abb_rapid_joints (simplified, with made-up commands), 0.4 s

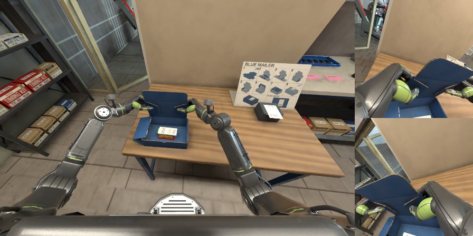R joints 17 13 -20 106 40 -46 53, 534 -10 187, 17 90 -40, 98 -16 7, 4, tips 13 38 123, 19 56 124, 3 58 124, -12 60 121, -27 64 109. L joints 23 34 -17 93 87 -46 24, 550 137 184, 2 -91 -41, -100 1 -8, 3, tips 14 -36 122, 20 -53 125, 5 -55 124, -13 -58 121, -27 -63 108. Torso joints 458. Base. Head 0 50. Camera 99 0 623, 64 0 -77, 0 -100 0
T_ROB_R: MoveAbsJ [17.4,12.8,-19.7,106.3,40.3,-46.0,52.9], v10, fine, tool0;
T_ROB_R: g_MoveTo 3.6;
T_ROB_R: Set_thumb [12.6,38.4,122.7];
T_ROB_R: Set_index [19.0,55.7,124.1];
T_ROB_R: Set_middle [3.3,58.3,124.5];
T_ROB_R: Set_ring [-12.4,60.5,121.0];
T_ROB_R: Set_little [-27.0,63.7,108.5];
T_ROB_L: MoveAbsJ [23.3,34.0,-17.2,93.0,86.6,-45.6,23.6], v10, fine, tool0;
T_ROB_L: g_MoveTo 3.5;
T_ROB_L: Set_thumb [13.8,-35.9,122.4];
T_ROB_L: Set_index [20.3,-53.4,124.5];
T_ROB_L: Set_middle [5.2,-55.3,123.7];
T_ROB_L: Set_ring [-12.7,-57.8,120.6];
T_ROB_L: Set_little [-27.1,-63.0,108.4];
Set_torso [458.3];
Set_base [0.0,0.0,0.0];
Set_head [0.0,50.0];

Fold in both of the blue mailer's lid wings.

T_ROB_R: MoveAbsJ [17.5,12.5,-19.7,106.4,39.6,-46.5,53.3], v10, fine, tool0;
T_ROB_R: g_MoveTo 0.0;
T_ROB_R: Set_thumb [20.9,68.4,107.7];
T_ROB_R: Set_index [20.0,37.6,115.4];
T_ROB_R: Set_middle [4.3,48.2,119.4];
T_ROB_R: Set_ring [-11.9,55.6,119.1];
T_ROB_R: Set_little [-26.9,63.6,108.5];
T_ROB_L: MoveAbsJ [23.1,34.0,-17.3,93.0,86.2,-45.6,23.8], v20, fine, tool0;
T_ROB_L: g_MoveTo 50.0;
T_ROB_L: Set_thumb [14.7,-4.4,123.6];
T_ROB_L: Set_index [21.8,-82.7,124.6];
T_ROB_L: Set_middle [5.5,-83.8,124.8];
T_ROB_L: Set_ring [-12.6,-81.2,121.5];
T_ROB_L: Set_little [-29.1,-88.5,109.5];
